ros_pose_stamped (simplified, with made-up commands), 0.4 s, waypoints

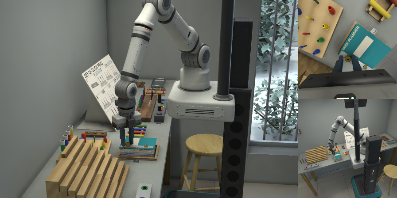R 298 436 849, 0 0 -100, -75 -66 0, 26. Base. Camera -53 1874 1531, 17 -93 -32, -98 -18 0
pose: {position: {x: 0.2976, y: 0.4362, z: 0.8492}, orientation: {x: 0.912, y: -0.409, z: 0.000, w: 0.000}}
gripper: {position: 0.0264}
base: {forward: 0.0000, left: 0.0000, turn_left: 0.000}

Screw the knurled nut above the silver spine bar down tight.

pose: {position: {x: 0.2976, y: 0.4364, z: 0.8489}, orientation: {x: 1.000, y: -0.002, z: 0.000, w: 0.000}}
